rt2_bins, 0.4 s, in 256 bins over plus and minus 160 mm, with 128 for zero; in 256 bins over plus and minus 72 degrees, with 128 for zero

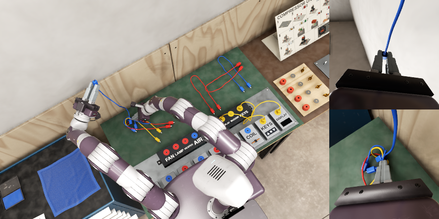R 606 109 33, 29 61 -74, 90 -43 0, 0. L 596 187 534, 45 -78 42, 87 50 -1, 15. Base. Camera -95 110 1554, 39 -11 -91, -50 -86 -12

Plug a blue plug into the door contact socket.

0 128 128 120 128 128 128 255 128 127 133 128 128 128 254 128 128 128
